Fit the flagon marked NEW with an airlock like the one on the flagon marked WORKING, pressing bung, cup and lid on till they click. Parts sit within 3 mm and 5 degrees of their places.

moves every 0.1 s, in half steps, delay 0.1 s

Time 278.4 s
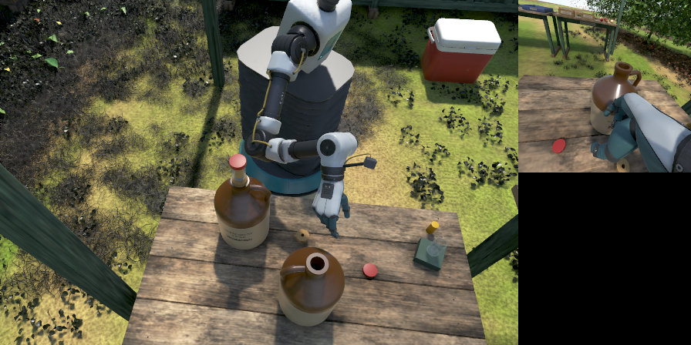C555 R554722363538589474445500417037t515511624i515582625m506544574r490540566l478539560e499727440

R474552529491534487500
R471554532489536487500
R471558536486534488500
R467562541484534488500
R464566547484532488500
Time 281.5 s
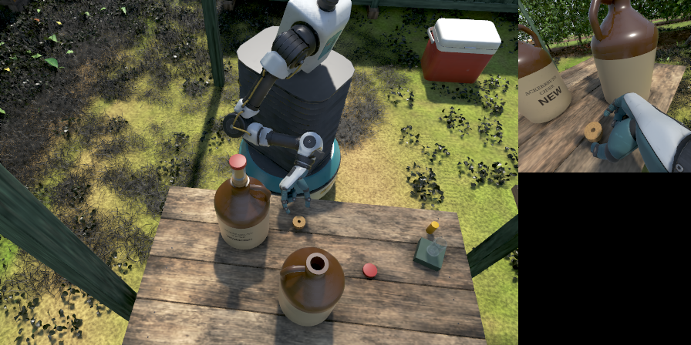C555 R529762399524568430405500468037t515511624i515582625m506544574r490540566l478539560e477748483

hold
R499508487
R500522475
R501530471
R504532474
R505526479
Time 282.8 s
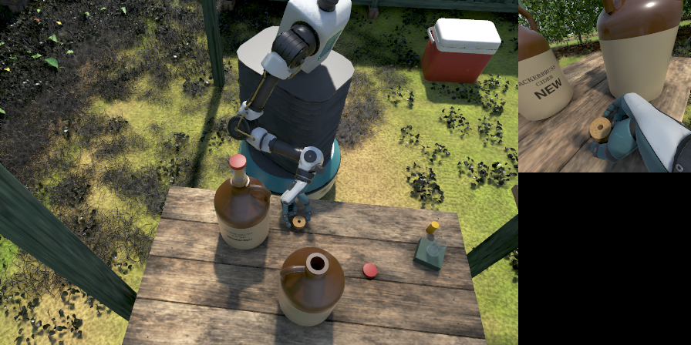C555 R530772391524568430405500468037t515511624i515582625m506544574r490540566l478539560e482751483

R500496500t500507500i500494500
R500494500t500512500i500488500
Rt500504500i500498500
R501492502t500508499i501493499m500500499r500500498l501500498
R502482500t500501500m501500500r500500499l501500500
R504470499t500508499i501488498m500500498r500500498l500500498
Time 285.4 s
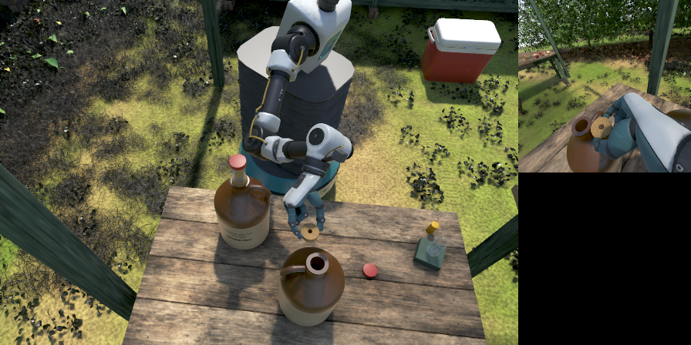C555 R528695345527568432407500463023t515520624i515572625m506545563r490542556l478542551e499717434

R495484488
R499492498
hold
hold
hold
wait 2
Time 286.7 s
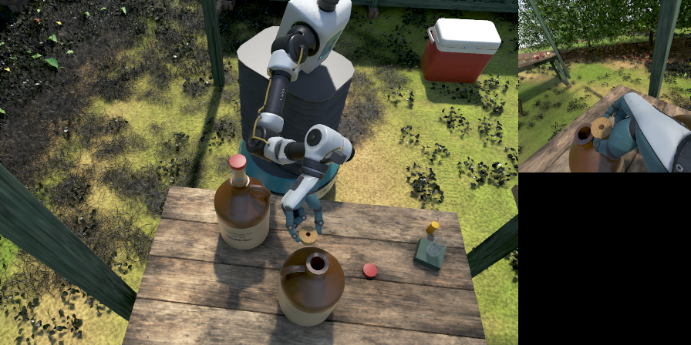C555 R526693343527568432407500463023t514520624i515572625m506545563r490543556l478542551e502716433

R510498478
R516500467499500498500
R518500461
R515500463
R514502466
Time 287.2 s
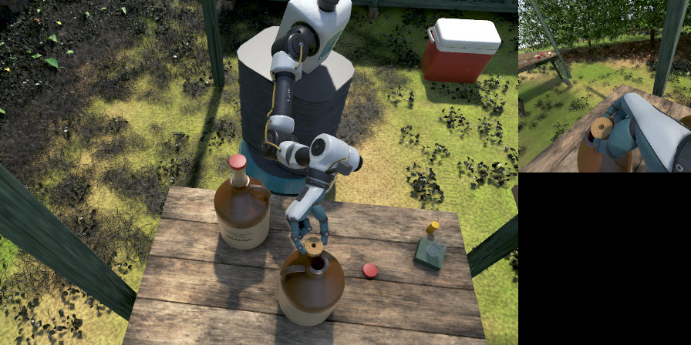C555 R529693336528568432407501463023t514520624i515572625m506545563r490543556l478542551e513716431

R512502476
R508504483
R504504493
R500506500
R499510504
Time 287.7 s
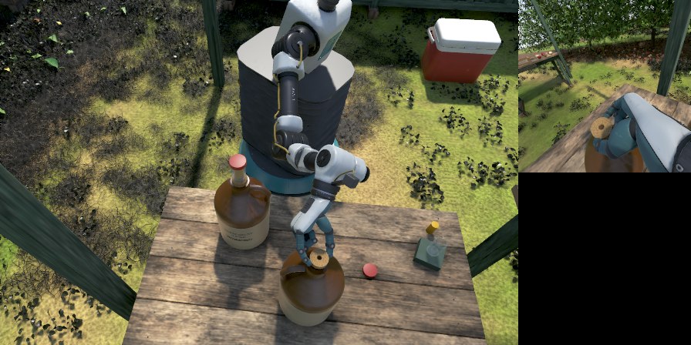C555 R532695329528568432407501463023t514520624i515572625m506545563r490543556l478542551e521715430

R499512504
R499512504
R499512504
R499512504
R499512504
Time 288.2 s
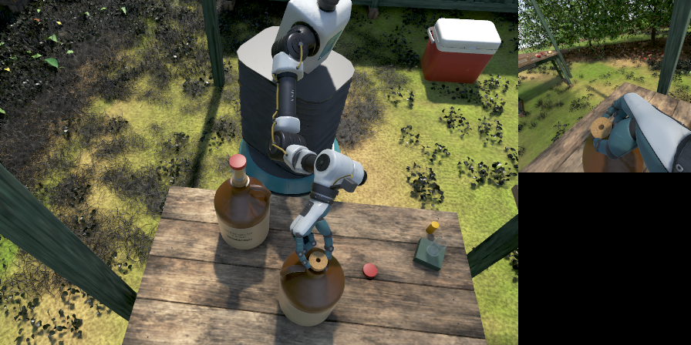C555 R532700329528567432407501463023t514520624i515572625m506545563r490543556l478542551e519718431

hold
R500498502
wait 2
R500498502t501513498i502487498
Rt500504499i500496499
R499492504t500499500i500501500
R501482504t500497500i500503500
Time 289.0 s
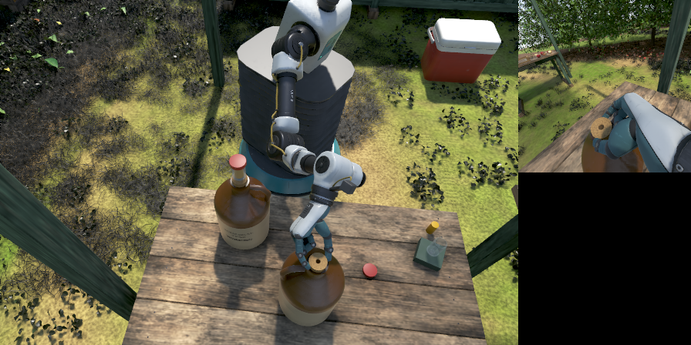C555 R532701329528567432407501463024t515520624i515572625m506545563r490543556l478542551e518719431

R507474506t500495500i500505500
R514470510t500492500i500509500m500499505r500498504l501498502
R525478514t500495500i500507500m500498507l500499503
R533484518m500498507r500498507l500498506
R533494516m500500506r500500504l500500504
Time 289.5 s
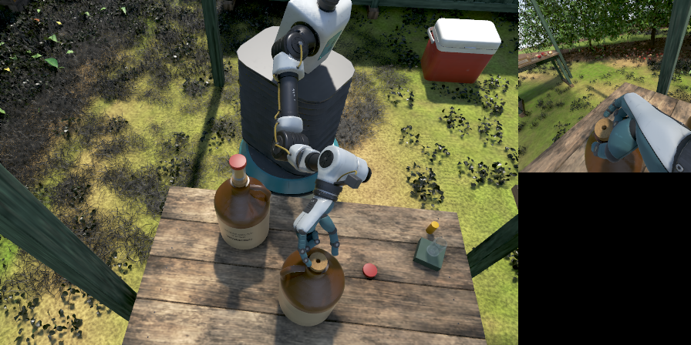C555 R535697331528567432407501463036t514512624i514581625m506543567r490541559l478540553e523717430

R525498514m500501504r500500502l500500502
R512504509m500501503r500500502l500500502
R503508505
R501516502r500500502
R501520502r500500502l501500501
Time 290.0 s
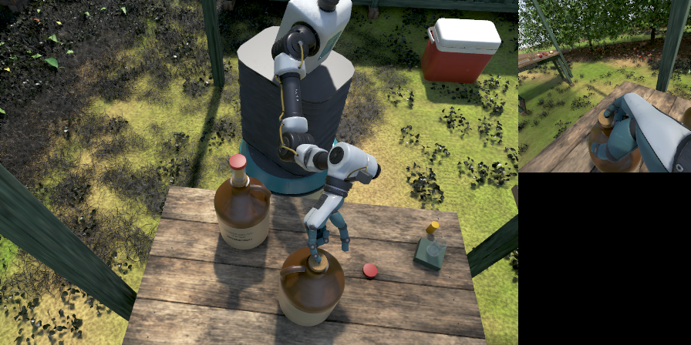C555 R540698333528567432407501463036t515511624i515582625m506544574r490541564l478540558e527719431

R501526502
R502536500i499500500
R504542499l500499501
R505548497i497499500
R505550495
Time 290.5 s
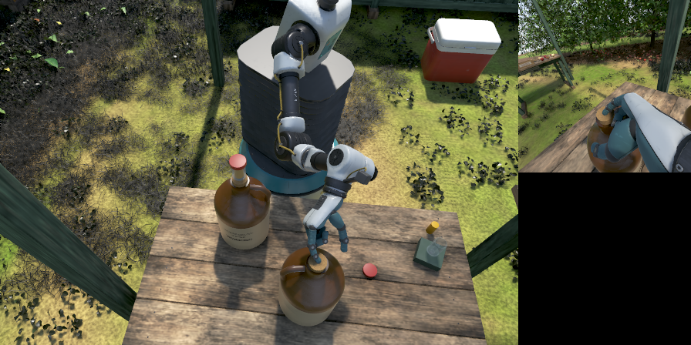C555 R540700334527565429407498463036t515511624i520582625m506544574r490541566l479539559e525722433

R504552493i493499500
R504550491
Ri490498500
Ri489497500
Ri488497500
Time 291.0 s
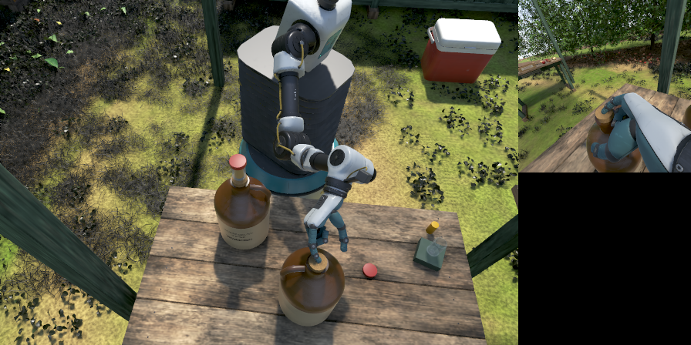C555 R540701335525564427407495463037t515511624i522584626m506544574r490541566l478539560e524724434

Ri487496499
R502538490t501506500i492495499l501500499
R500520490t502524497i496478497m500500498r500500498l501501498
R500500490t503541489i498460489m500500497r500500497l501500497
R502480492t504539486i500457486m500500497l501500497
R509466506506496491500t499480503i497506500m500500502r500500502l500500502
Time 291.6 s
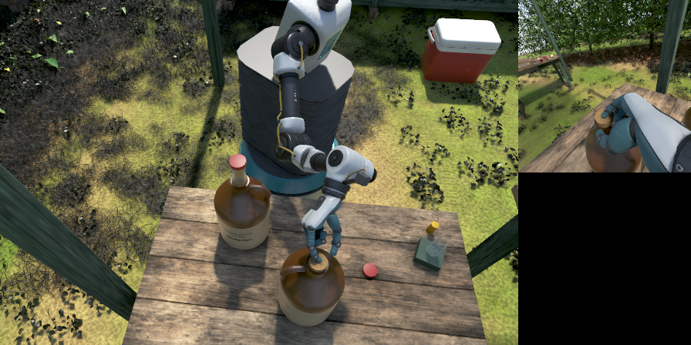C555 R538700333525566430407497464000t517542619i518571625m506544572r490541564l479539557e525722433

R516462527i498516502m500500502r500500502l500500502
R526462544499494496500t497467508i499518502m500500502r500500502
R535486552500494498500i500507500m500500501l500500501
R549514551500490498500i501499500
R566536549498488500500
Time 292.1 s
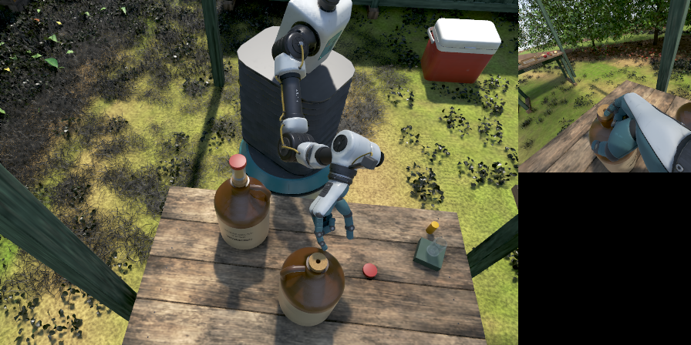C555 R545695341531567432409501460034t515514625i514583625m506543574r490541566l479539559e527721432

R579546548498486500500
R584552545498484500500i500499500
R583554541498482500500
R583560539499480498500
R584562537499480498500
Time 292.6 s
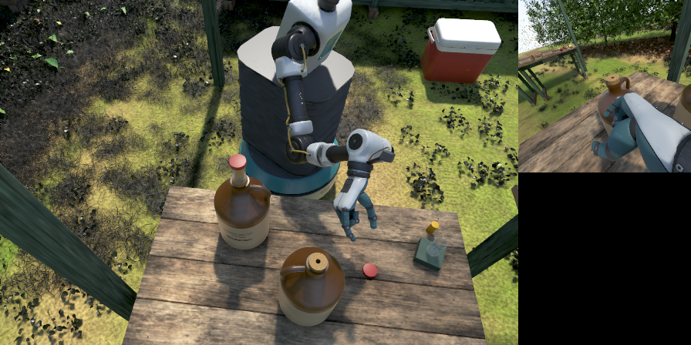C555 R566708352540565436415500447033t515514625i515580626m506543574r490541566l479539560e535733441

R582562535496480499500
R583562533496478499500
R581564530497478497500
R580562528499480498500
R582564528499480498500
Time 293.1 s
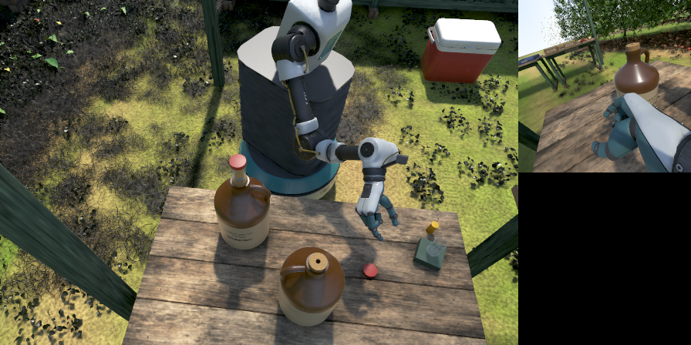C555 R586724360551563442425500434033t515514625i515580626m506543574r490541566l479539560e544745455

R582562526497480497500
R582566526497482497500
R581564524499484498500
R577562523498484500500
R571556520498486500500
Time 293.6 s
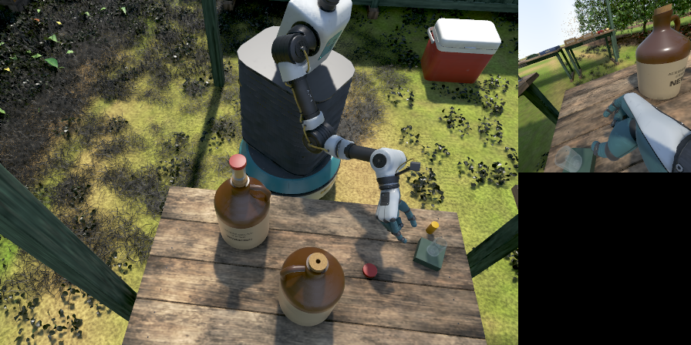C555 R611743367562561451438500421033t515514625i515580626m506543574r490541566l479539560e553750467

R562550515499490498500
R551538509499492498500
R538528505
R524516502
R512506503500498500500
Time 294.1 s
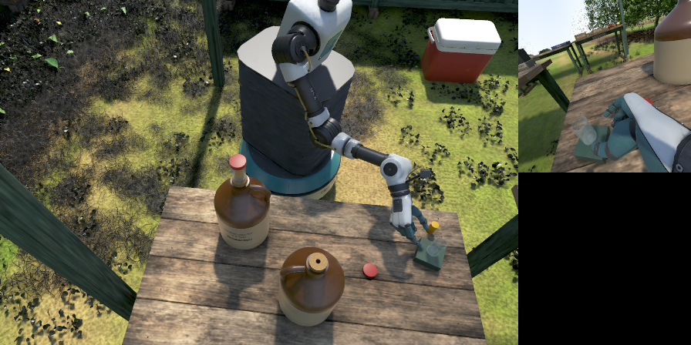C555 R625755370566560456444500417033t515514625i515580626m506543574r490541566l479539560e559750472

hold
hold
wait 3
R498496500
hold
hold
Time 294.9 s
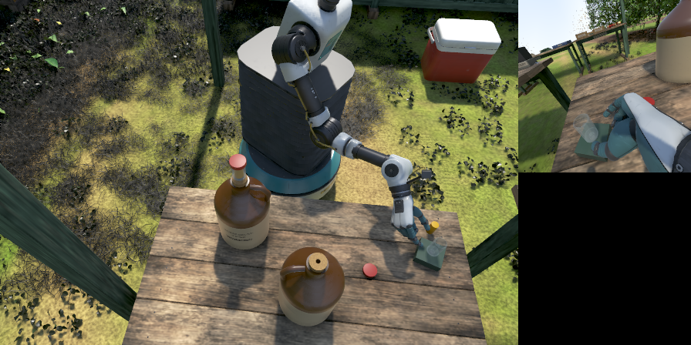C555 R625756369566560456445500416033t515514625i515580626m506543574r490541566l479539560e560750472

hold
R513504491t500504500i500496500
R525512481t501513498i501487498m500500498r500500498l500500498
R533518475t501507499i501494499m499500500r499500500l500500499
R534520478499500498500t500497500i500503500m500500501r500500501l500500501
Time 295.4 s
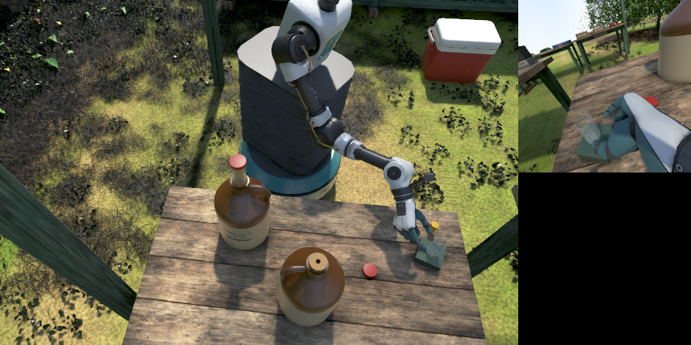C555 R628757367566561456445500417026t515518624i515575625m506543574r490541565l479539559e561748470

R529518482l500500501
R521512491500500500500
R509504496
hold
hold
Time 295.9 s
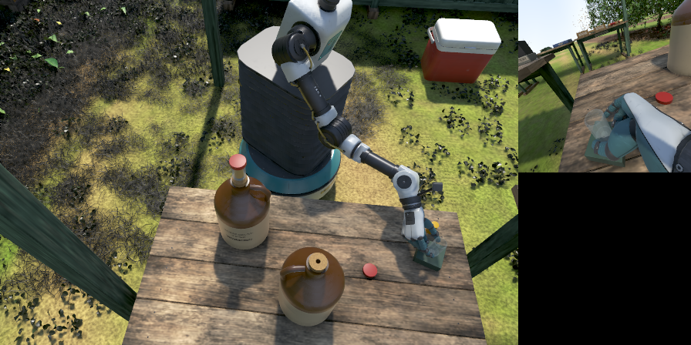C555 R635762363567560456445500417030t515516624i515578625m506543574r490541566l478539560e566743467

R500494502
hold
Rt500506500i500489500
R502496500
Rt500506500i500495500
R500494502t500501500
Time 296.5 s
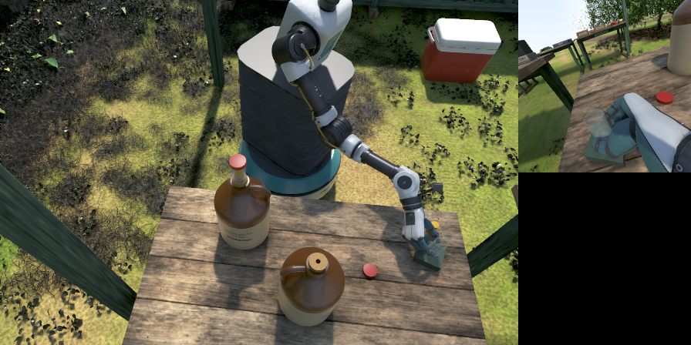C555 R635762362567560456445500417022t515519624i515570625m506543574r490541566l478539560e566742466

R500488502t501508498i501492498m500500499r500500499l500500499
R500478502t501515497i502483496m500500497r500500497l501500497
R500468502t502521495i503478494
R499464504m500500497r500500497l501501497
R495460503t502522495i503479494m500500497r500500497l501501497
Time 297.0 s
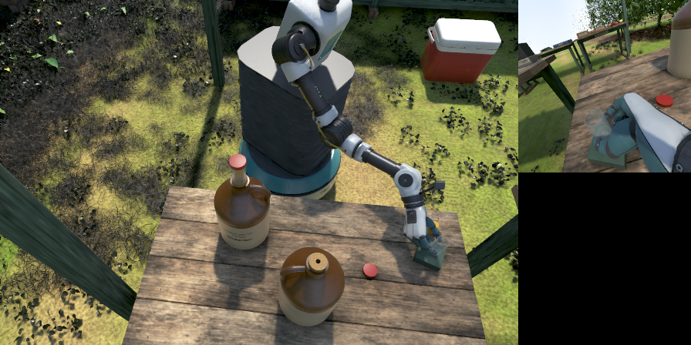C555 R635758362567560456445500417019t515521624i516568625m506544572r490540563l479539557e567742466

R487454501500502500500m500500497
R469448499500504500500m500500497r500500497l500500498
R450440496500508500500
R430436493500510500500m500500497r499500497l500500498
R418432492500510500500
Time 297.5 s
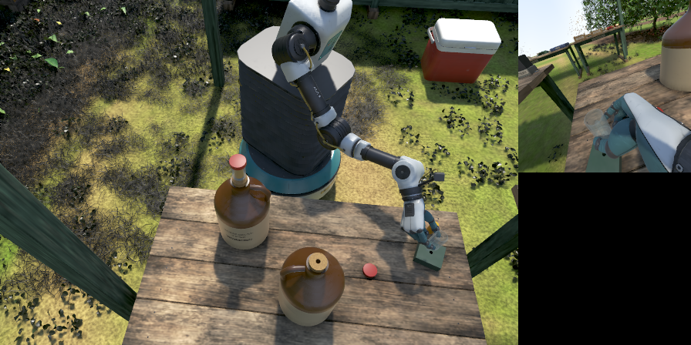C555 R627745361565560453441500419019t515522624i516568625m507544567r491540559l479540554e565742465

R411432493500512500500m500500497r500501498l500501498
R409432492498516500500
R407432492500516502500
R406434489500516502500m500501498r499501499l500501499
R406432489500518500500
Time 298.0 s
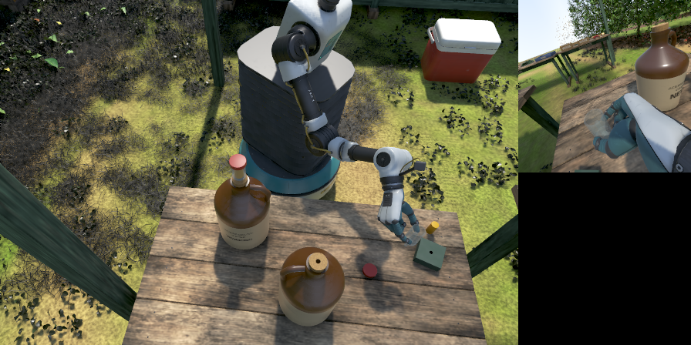C555 R603729358559560446432500427019t515522624i516568625m507544564r490541557l479541551e554744459

R406434489500520500500
R408434490500518500500r500502499
R406434489500518500500
R404434489500518500500
R406436489500520502500
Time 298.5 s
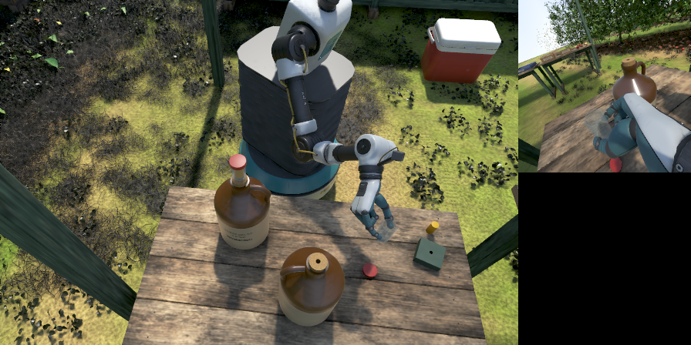C555 R580714355550560438422500437020t515522624i516568625m507545563r490543556l478542551e541740448

R406436489500520502500
R406436487500518500500
R406436487500516500500
R406436487500516500500
R407436485500514500500
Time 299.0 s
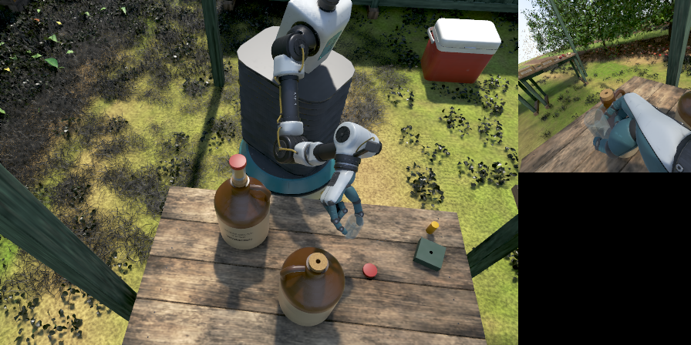C555 R552697350538560430412500452020t515522624i516568625m507545563r490543556l478542551e524730438

R411438484500512500500
R419444484500512500500
R432452485500510502500
R448460487500506502500
R462468487500504500500
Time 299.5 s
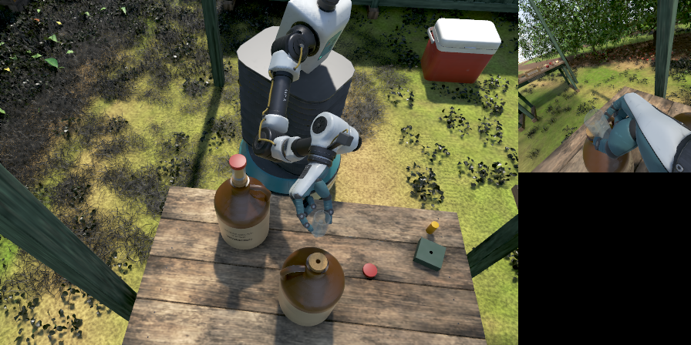C555 R532684345531560426408500461020t515522624i516568625m507545563r490543556l478542551e507717432

R478476488t503521494
hold
R500494502
hold
hold
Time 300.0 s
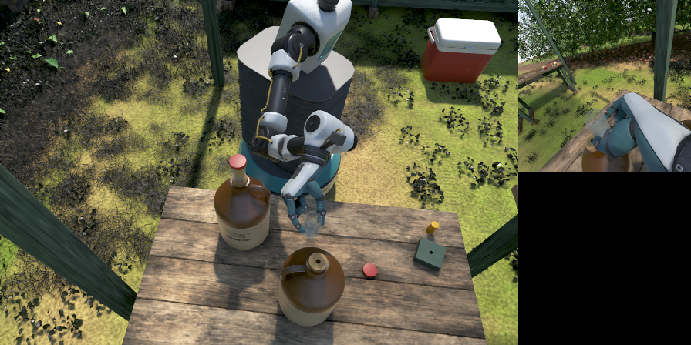C555 R527680343530560426407500463019t516522624i516569626m507545563r490543556l478542551e506713431

hold
hold
R501496504
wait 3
R506496491
R511498480498500500500
R514500468
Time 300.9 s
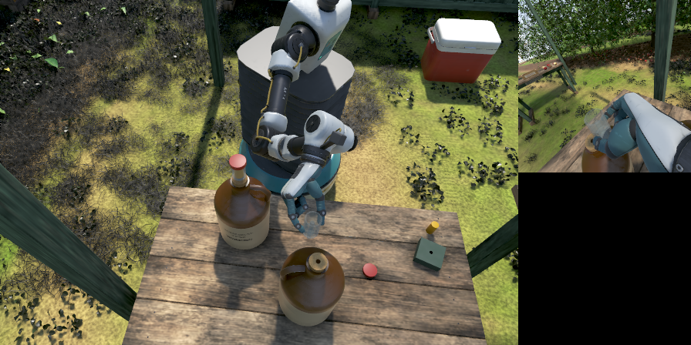C555 R527680342530560426407500463019t516522624i516569626m507545563r490543556l478542551e507713430

R515500463496500501500
R515500463
R514502468
R510502478496500499500
R508502485
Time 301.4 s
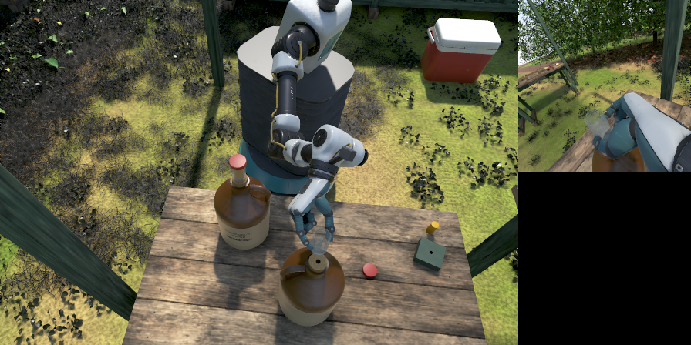C555 R531681332530559425407499462019t516522624i516569626m507545563r490543556l478542551e519713429

R503504495
R500506500
R499508504
R499510504
R499510504
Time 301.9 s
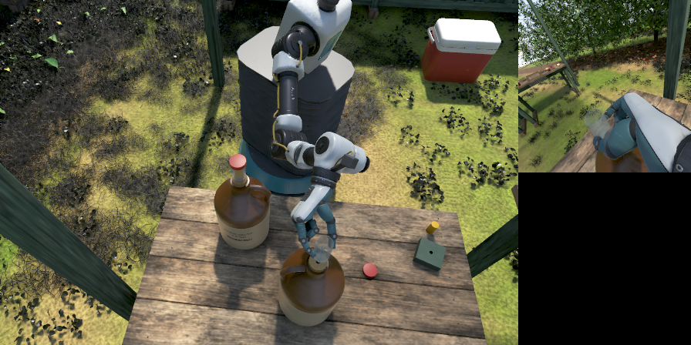C555 R532683330530558424407499462019t516522624i516569626m507545563r490543556l478542551e520714429

R499508504
hold
hold
R501496502
hold
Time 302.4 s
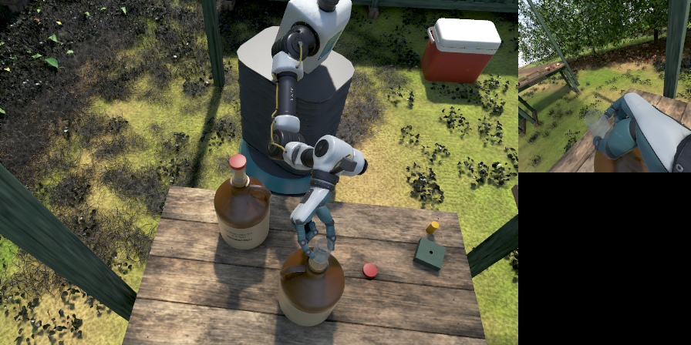C555 R532686330530558424407499462019t516522624i516569626m507545563r490543556l478542551e519715430

hold
R499504504
R499512504
R499518504
R499516504
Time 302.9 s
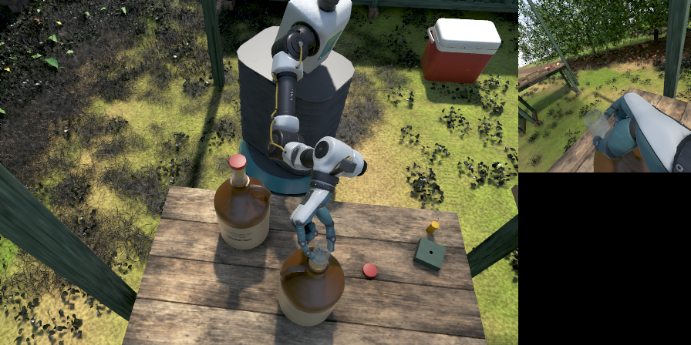C555 R532688330530558424407499462019t516522624i516569626m507545563r490543556l478542551e518716430

hold
hold
hold
hold
R500498502t502515497i501483495
R500496502t500505499i500494499
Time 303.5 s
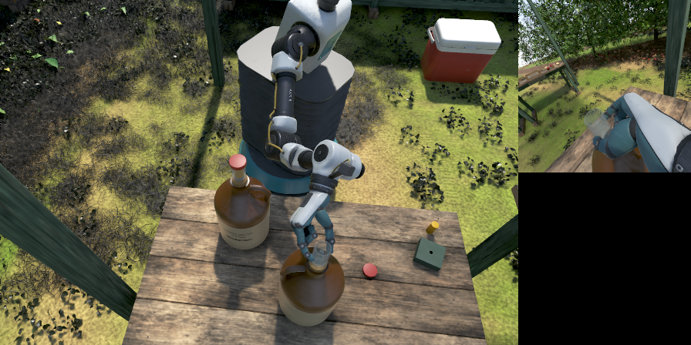C555 R532691330530558424407499462019t516522624i516569626m507545563r490543556l478542551e516717431

R501486504t500499500i500501500
R501472504t500497500i501503500
R501456502t501496500i501505500
R500444502t500493500i500509500m500499505r500498504l500499504
R501444502t500496500i500507500m500498507r500499503l500499503
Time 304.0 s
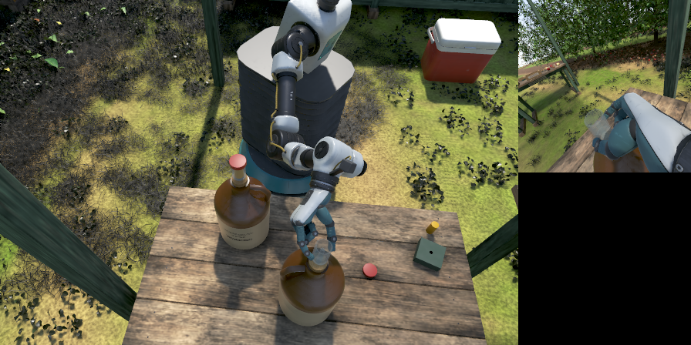C555 R532686330530558424407499462025t516519624i516572626m507545563r490543556l478542551e519715430

R501454502t499499500i499503500m500499509r500498507l501498505
R500472502m500500506r500499504l500500503
Rm500501504r500500504l500500503
Rr500500502l500500503
Rr500500502l500500502
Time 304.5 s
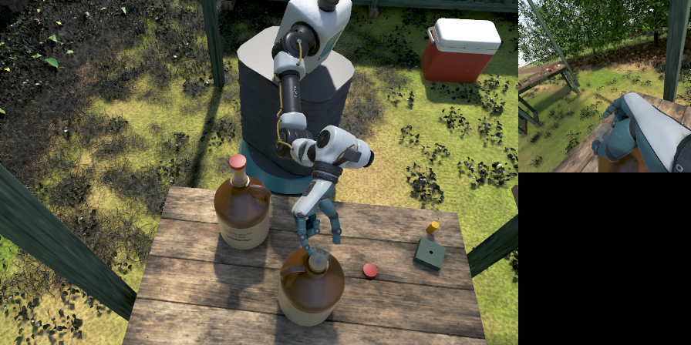C555 R532678329530558424407499462030t515515624i515578626m507543573r490541563l478540556e524710427

Rm500500501
Rt500510500i500494500r500499502l501499501
R501496504l501499501
R501498506t500504500i500494500
R501500504t500503500i500495500
R499502504t501511498i502486497m500500499r500500499l500500499
